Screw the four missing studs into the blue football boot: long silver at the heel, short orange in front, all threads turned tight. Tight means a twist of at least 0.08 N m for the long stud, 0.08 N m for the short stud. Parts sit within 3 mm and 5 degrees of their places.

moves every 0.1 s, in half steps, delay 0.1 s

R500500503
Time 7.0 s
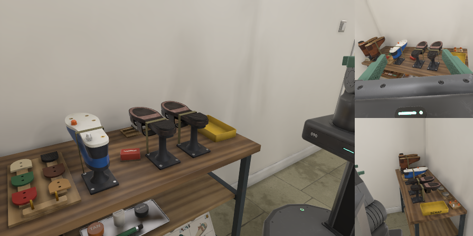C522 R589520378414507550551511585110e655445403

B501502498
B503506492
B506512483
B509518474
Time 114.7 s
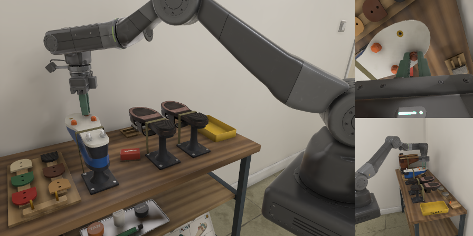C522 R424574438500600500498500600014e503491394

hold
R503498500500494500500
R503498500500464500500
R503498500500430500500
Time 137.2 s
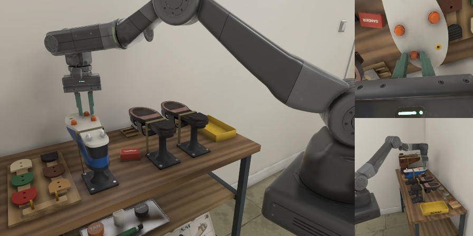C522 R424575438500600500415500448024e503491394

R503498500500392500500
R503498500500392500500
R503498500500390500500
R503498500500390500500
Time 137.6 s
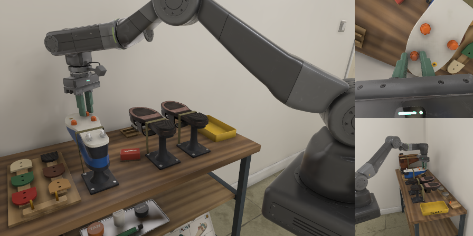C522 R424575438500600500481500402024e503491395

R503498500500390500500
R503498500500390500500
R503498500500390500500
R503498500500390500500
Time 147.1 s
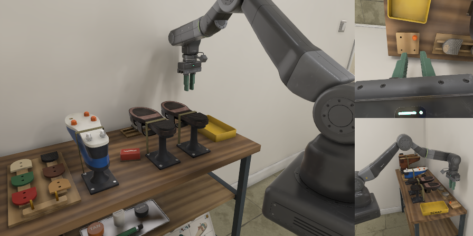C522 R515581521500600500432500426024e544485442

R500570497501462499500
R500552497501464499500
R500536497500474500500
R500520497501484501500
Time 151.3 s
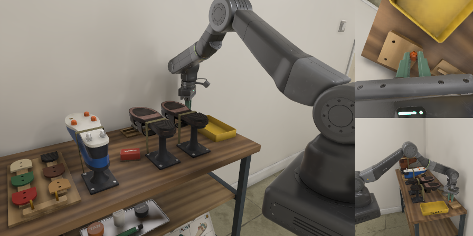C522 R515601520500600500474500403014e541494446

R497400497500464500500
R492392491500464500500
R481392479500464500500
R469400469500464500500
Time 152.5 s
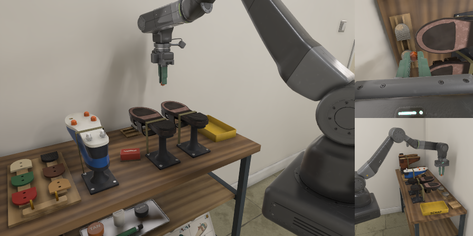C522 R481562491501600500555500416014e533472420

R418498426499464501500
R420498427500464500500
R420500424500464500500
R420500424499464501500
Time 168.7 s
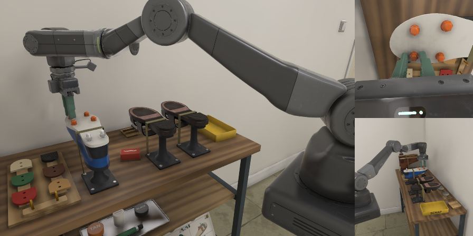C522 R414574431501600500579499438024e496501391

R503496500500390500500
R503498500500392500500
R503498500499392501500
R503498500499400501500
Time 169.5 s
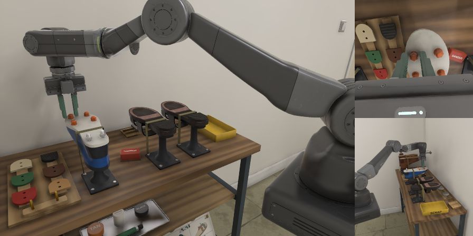C522 R414574431500600500584500554024e497500391

R503498500500500500484
hold
hold
hold
hold
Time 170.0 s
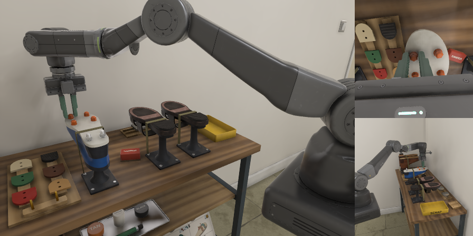C522 R414574431500600500584500554014e496500391

hold
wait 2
R504498499500536500504
R504498499500574500500
R504498499500594500500
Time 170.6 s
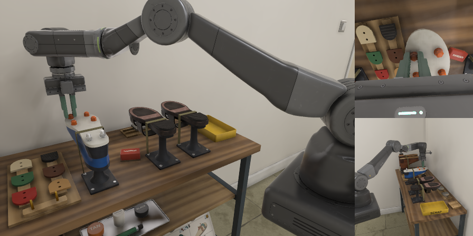C522 R414574431500600500593500537014e497500391

R504498499500604500500
R503498500500608500500
R503498500500610500500
R503498500500610500500
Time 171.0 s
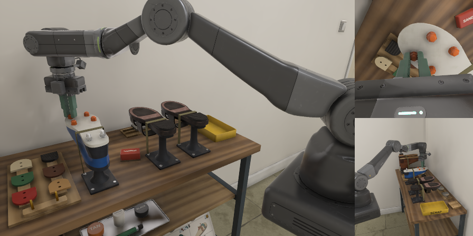C522 R414574431500600500592500460014e496500391

R503498500500610500500
R503498500500610500500
R503498500500610500500
R503498500500610500500
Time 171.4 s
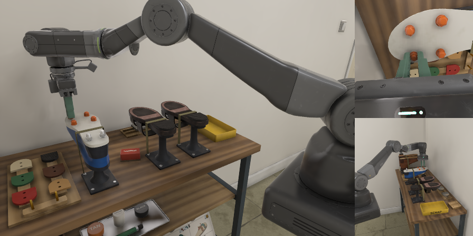C522 R414574431501600500532500405014e496501391

R501498501501610501500
R501498501501610501500
R501498501501610501500
R501498501501610501500
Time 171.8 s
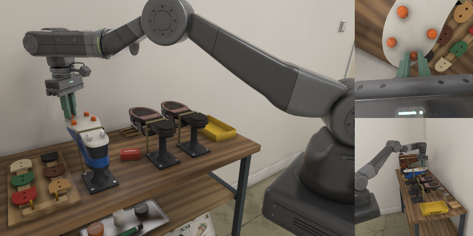C522 R414574431501600500451500413014e496501391

R501498501501610501500
R503498503500610500500
R503498503500610500500
R503498503501610501500
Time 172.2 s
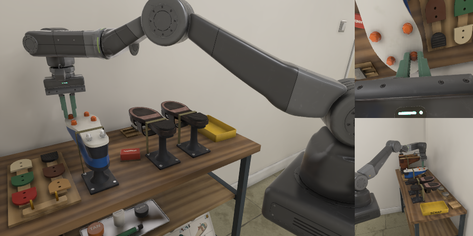C522 R414574431501600499403501478014e496501391

R503498503501610501500
R503498503501610501500
R504498502500610500500
R504498502500610500500
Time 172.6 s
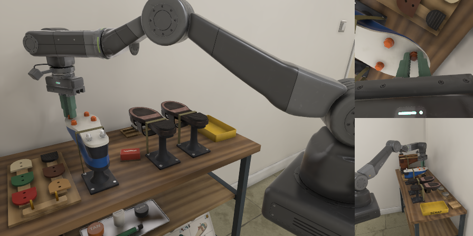C522 R414574431500600500418500557014e496500391

R504498502501608499500
R504498502501598499500
R504498502500584500510
R504498502500550500500
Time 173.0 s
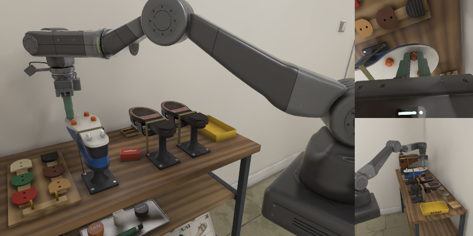C522 R414574431500600500481500598014e496501391

R504498502501518499500
hold
hold
hold
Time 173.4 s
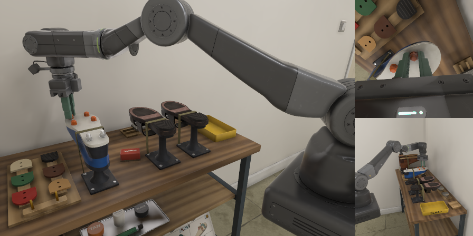C522 R414574431500600500497500600024e496501391

R503498500500492500500
R503498500500462500500
R504498499499430501500
R504496499499408501500
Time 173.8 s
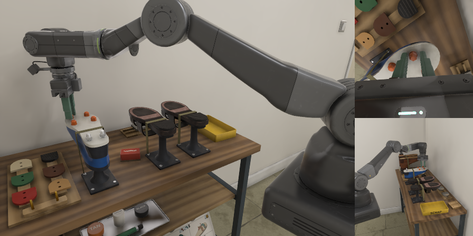C522 R414575431501600500477500597024e496501391

R503496500501396501500
R503498500501392501500
R503498500500390500500
R503498500500390500500
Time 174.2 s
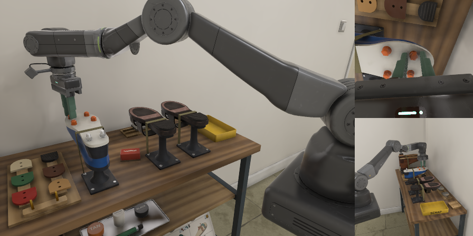C522 R414574431500600500415500552024e497500391

R503500500500390500500
R504498499500390500500
R504498499500390500500
R503498500500390500500
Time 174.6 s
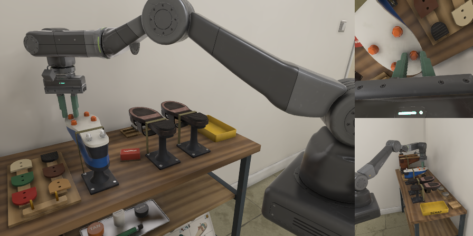C522 R414574431500600500404500472024e497500391

R503498500500392500500
R503498500500392500500
R503498500500390500500
R503498500500390500500
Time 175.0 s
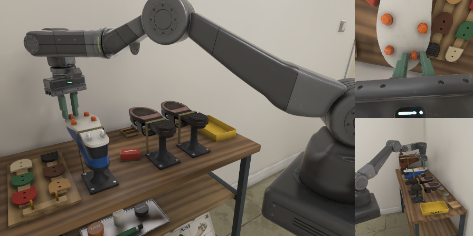C522 R414574431500600500456500410024e497500391

R503498500500390500500
R503496500500390500500
R503498500500390500500
R503498500501390501500
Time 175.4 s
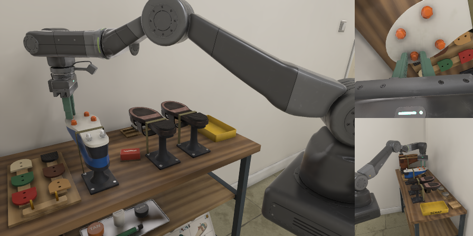C522 R414574431500600500537499407024e496501391

R503498500501390501500
R501496499500390500500
R501498499500390500500
R503498500500390500500
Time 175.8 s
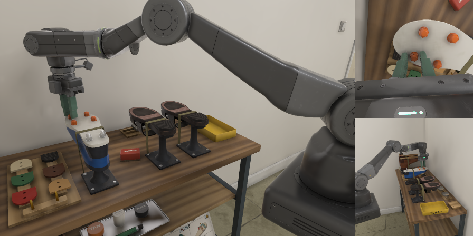C522 R414574431500600500594500465024e496501391

R504496499500392500500
R503498500500402500500
R503498500500416500500
R503498500500450500500
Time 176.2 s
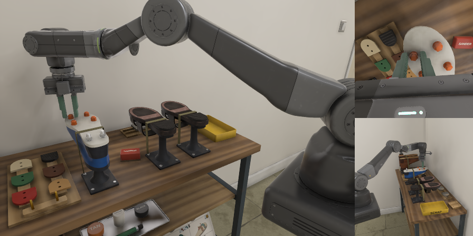C522 R414574431501600500591499541024e496501391

hold
R503498500499498501500
R503498500499500501484
hold
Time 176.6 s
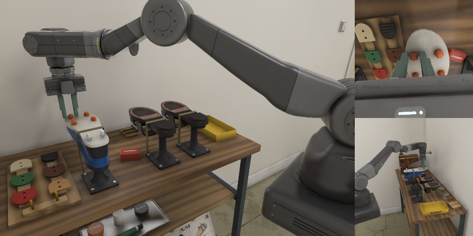C522 R414575431500600500584500554024e496501391

hold
hold
hold
hold
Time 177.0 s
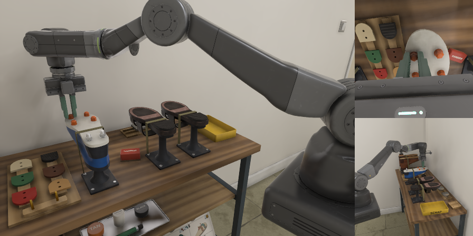C522 R414574431500600500584500554014e496501391

hold
R503498500500500500504
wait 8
R504498502501536501500
R504498502501574501500
R503498500500594500500
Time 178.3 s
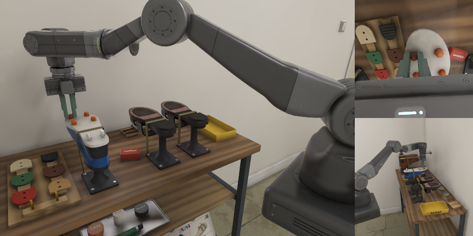C522 R414574431500600500593500537014e497500391

R503498500500604500500
R503498500500608500500
R503498500500610500500
R503498500500610500500
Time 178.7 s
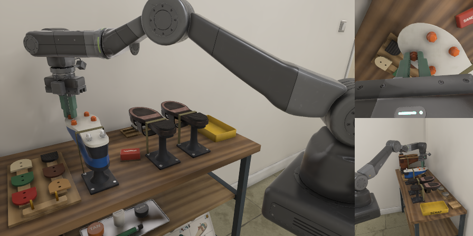C522 R414574431500600500592500460014e496501391

R503498500500610500500
R503498500500610500500
R503498500500610500500
R503498500500610500500
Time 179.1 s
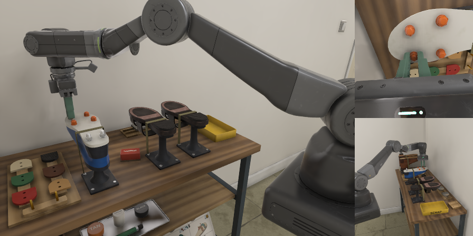C522 R414575431500600500532500405014e496500391

R503498500500610500500
R501498501500610500500
R501498501500610500500
R501498501500610500500
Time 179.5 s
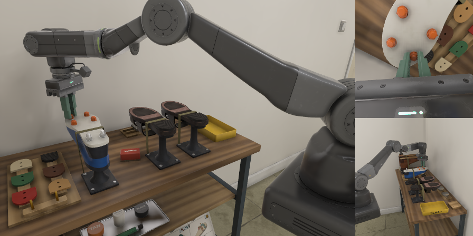C522 R414575431500600500451500413014e496501391

R501498501501610501500
R503498503501610501500
R503498503500610500500
R503498503500610500500
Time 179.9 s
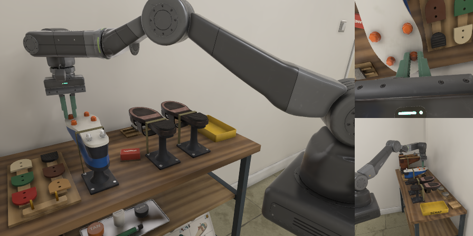C522 R414575431500600500402500478014e496501391

R503498503500610500500
R504498502500610500500
R504498502503610500500
R504498502501610499500
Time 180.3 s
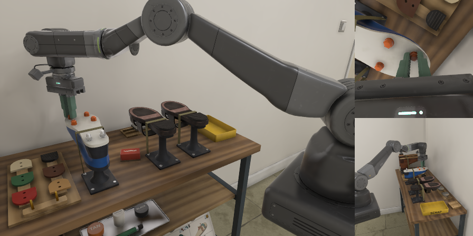C522 R414575431500600499418500557014e496500391

R504498502500608500500
R504498502500598500500
R504498502500584500510
R504498502500550500500
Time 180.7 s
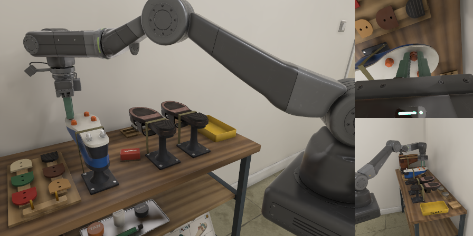C522 R414575431500600500481500598014e496500391

R504498502501518499500
hold
hold
hold
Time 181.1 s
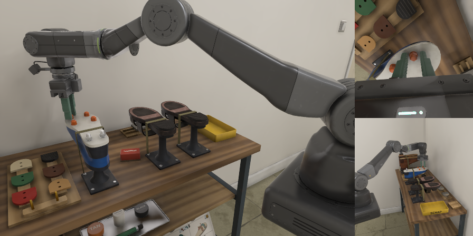C522 R414575431500600500497500600024e496501391

R503496500500492500500
R503496500500462500500
R503498500499430501500
R503498497499408501500
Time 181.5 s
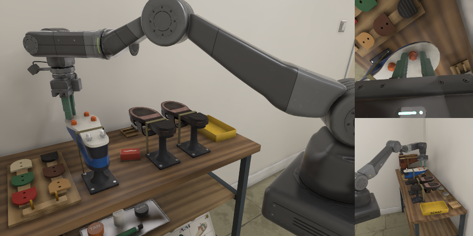C522 R414575431501600500477500597024e496501391

R503498500500396500500
R503498500501392501500
R503498500500390500500
R504496499500390500500
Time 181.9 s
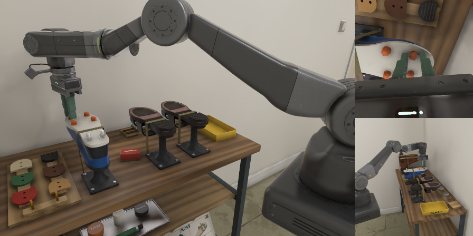C522 R414575431500600500415500553024e496501391

R504500499500390500500
R503498500500390500500
R503498500500390500500
R503498500500390500500
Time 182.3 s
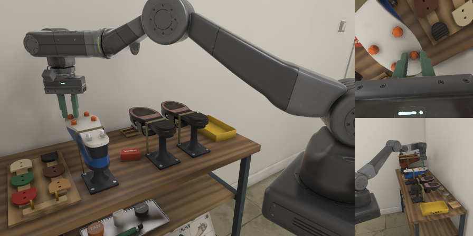C522 R414575431500600500404500472024e496500391

R503498500500390500500
R503498500500392500500
R503498500500392500500
R503496500500390500500
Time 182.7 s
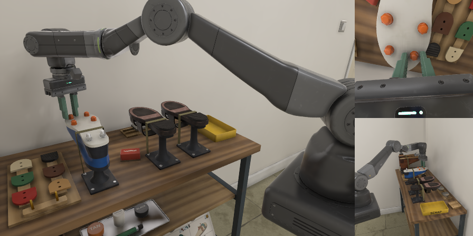C522 R414575431500600500456500410024e496501391

R504498499500390500500
R504498499500390500500
R503498500500390500500
R503498500500390500500
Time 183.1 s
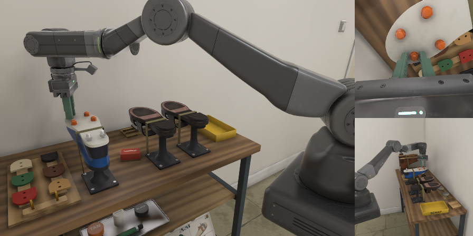C522 R414574431500600500537500407024e496501391

R503498500500390500500
R503496500500390500500
R503498500500390500500
R503498500500390500500
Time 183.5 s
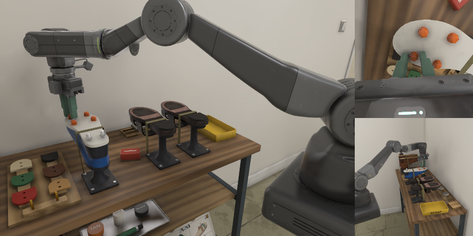C522 R414575431501600500594499465024e496501391

R501498499499392501500
R501496499499402501500
R503496500501416501500
R503498500501450501500
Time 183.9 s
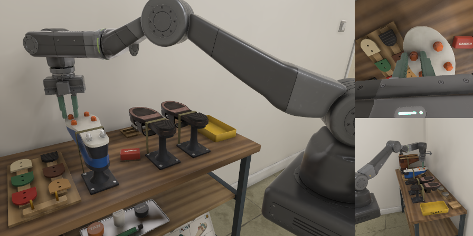C522 R414575431500600500591500541024e496501391

R503498500
R504498502500498500500
R503498500500500500484
hold
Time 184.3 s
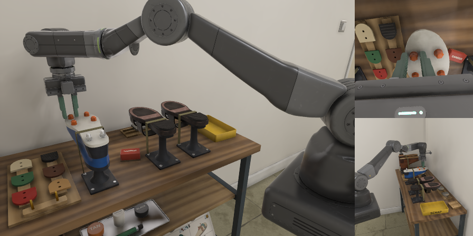C522 R414574431500600500584500554024e496501391

hold
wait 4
R503498500500500500504
hold
hold
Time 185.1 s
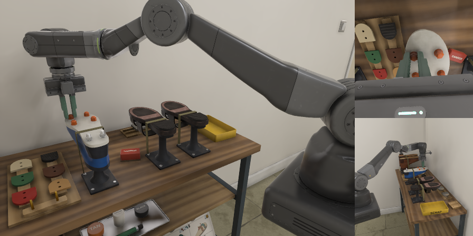C522 R414575431500600500584500554014e496501391

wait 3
R503498500500534500500
R503498500500568500500
R503498500500590500500
R503498500500604500500
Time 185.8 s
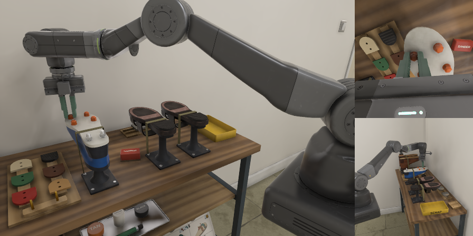C522 R414575431501600500599499513014e496501391

R503498500501610501500
R503498500501610501500
R503498500500608500500
R503498500500608500500
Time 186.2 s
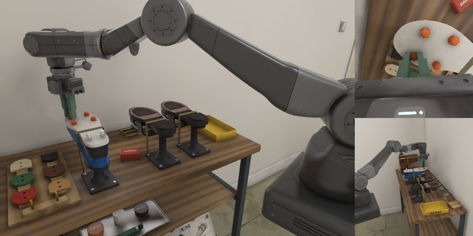C522 R414575431500600500576500436014e496501391

R503498500500610500500
R503498500501610501500
R503498500501610501500
R503498500500610500500
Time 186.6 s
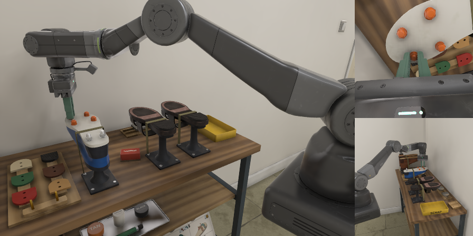C522 R414575431500600500504500400014e496501391

R501498501500610500500
R501498501500610500500
R501498501501610501500
R501498501501610501500
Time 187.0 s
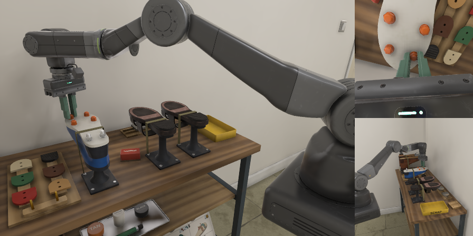C522 R414575431500600500428500430014e496501391

R503498503501610501500
R503498503501610501500
R503498503500610500500
R503498503500610500500
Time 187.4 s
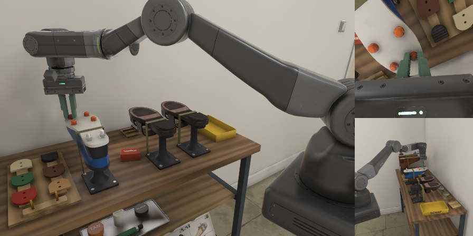C522 R414575431500600500400500506014e496501391

R503498503501610501500
R504498502501606501500
R504498502500590500500
R504498502500572500500
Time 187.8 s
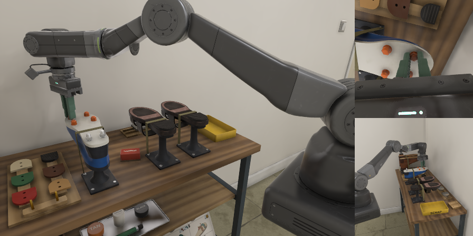C522 R414575431500600500433500574014e496501391

R504498502501558499500
R504498502501544499500
R503498500500526500500
hold
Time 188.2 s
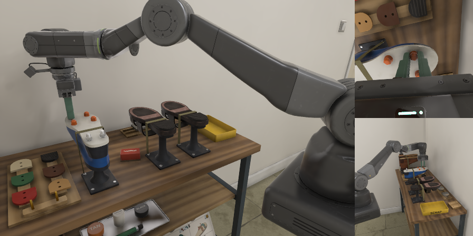C522 R414575431501600500460500591015e496501391

hold
R501498501501502501510
R501498501501502501509
hold
hold
